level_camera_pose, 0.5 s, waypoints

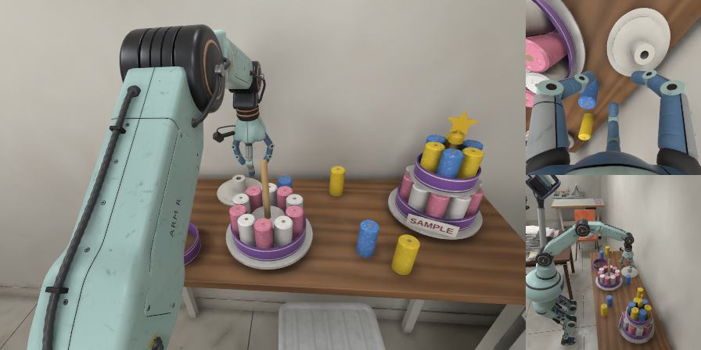R -57 423 708, 0 100 5, 7 -5 100, 60, tips 0 -38 146, 33 19 147, -33 19 147. Base. Camera 559, -4 55 84, 100 7 0
R486606427500600505507495600060t500500500i500500500m500500500 B500500500

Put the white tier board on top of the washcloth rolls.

R472617439500600500496500600061i501501500
